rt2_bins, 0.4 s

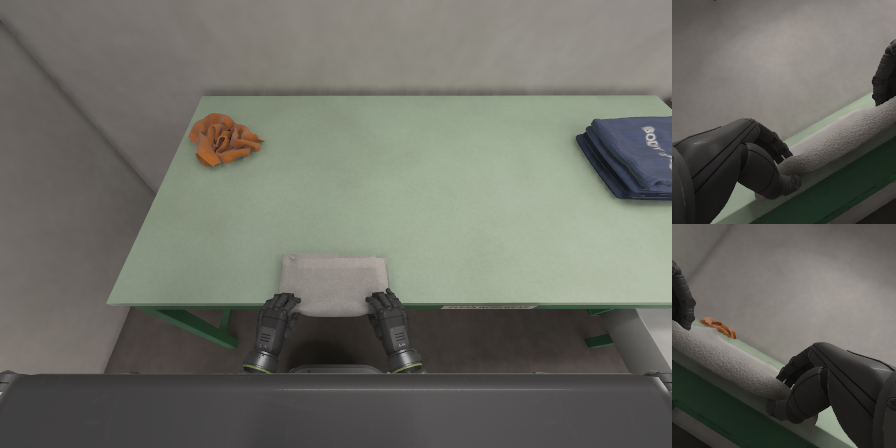R 285 -77 818, 67 31 -67, 71 0 71, 20, tips 13 21 105, 18 53 106, 3 54 106, -10 53 103, -23 75 92. L 284 89 819, 67 -31 -67, -71 0 -71, 19, tips 13 -22 105, 18 -52 105, 3 -54 106, -11 -55 102, -23 -53 91. Base. Head 0 57. Camera 121 0 1411, 54 0 -84, 0 -100 0

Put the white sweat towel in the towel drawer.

0 129 128 129 128 128 128 255 127 131 128 128 121 128 128 123 128 128 124 128 128 128 128 129 128 129 128 128 128 255 129 124 128 128 133 128 128 133 128 128 133 128 128 132 128 128 128 128 128 128
